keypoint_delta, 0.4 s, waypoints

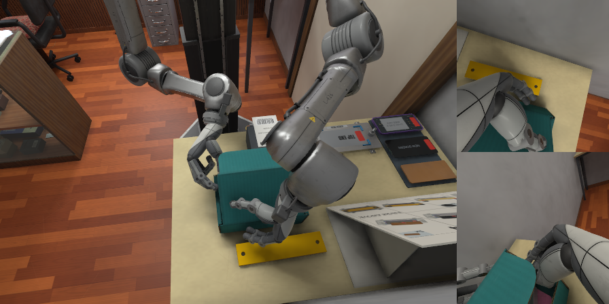R -38 513 243, 43 48 -77, -90 19 -39, 2, tips 17 42 134, 26 59 135, 7 60 135, -11 45 63. L 21 518 153, -77 58 26, -41 -77 49, 69, tips 12 -8 134, 25 -94 135, 7 -94 135, -11 -43 71. Base. Camera 1423, -2 84 54, 100 2 0

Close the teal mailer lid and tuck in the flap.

R500500500497501498505500501t499504499i500498499m500498499r500500500 L498505505498497500502504496t500500500i500500500m500500500r500499500 B500500500
